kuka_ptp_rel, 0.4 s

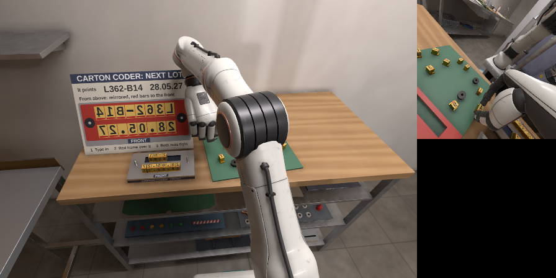R joints -15 35 64 -67 153 111, 579 112 84, 5 1 -100, -94 -33 -5, 9, tips 30 36 178, 28 72 175, 9 62 105, -14 57 94, -31 56 87. Torso joints 381. Base. Camera 25 151 593, 73 -5 -68, -7 -100 0

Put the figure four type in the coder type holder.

PTP_REL {A1 -4.99, A2 -2.10, A3 1.54, A4 -3.79, A5 -3.09, A6 -9.28}
GRIP(0.0)
